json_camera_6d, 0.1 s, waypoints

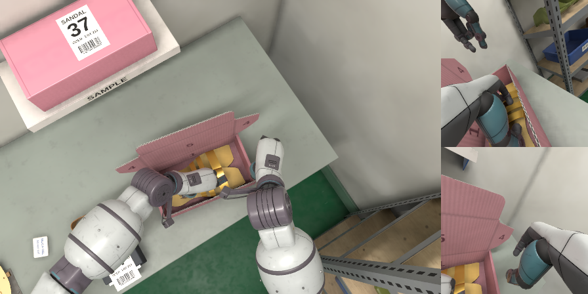R 105 29 1076, -7 7 100, 31 -95 8, 20, tips 21 30 153, 22 86 154, 8 54 93. L -49 125 1228, 5 21 98, -93 37 -4, 31, tips 24 -21 137, 24 -90 138, 8 -54 90. Base. Camera 1245, 0 -24 -97
{"right": {"position": [0.105, 0.029, 1.076], "rotation": [-0.948, -0.315, -0.046, 0.310, -0.947, 0.084], "gripper": 0.020, "thumb": [0.021, 0.030, 0.153], "index": [0.022, 0.086, 0.154], "middle": [0.008, 0.054, 0.093]}, "left": {"position": [-0.049, 0.125, 1.228], "rotation": [0.374, 0.902, -0.217, -0.926, 0.375, -0.038], "gripper": 0.031, "thumb": [0.024, -0.021, 0.137], "index": [0.024, -0.090, 0.138], "middle": [0.008, -0.054, 0.090]}, "base": [0.000, 0.000, 0.000]}

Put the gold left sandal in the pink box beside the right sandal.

{"right": {"position": [0.106, 0.028, 1.078], "rotation": [-0.948, -0.315, -0.046, 0.310, -0.947, 0.086], "gripper": 0.020, "thumb": [0.022, 0.029, 0.152], "index": [0.022, 0.086, 0.154], "middle": [0.009, 0.054, 0.092]}, "left": {"position": [-0.049, 0.126, 1.234], "rotation": [0.375, 0.901, -0.219, -0.926, 0.374, -0.045], "gripper": 0.041, "thumb": [0.022, -0.017, 0.139], "index": [0.022, -0.102, 0.142], "middle": [0.009, -0.054, 0.091]}, "base": [0.000, 0.000, 0.000]}
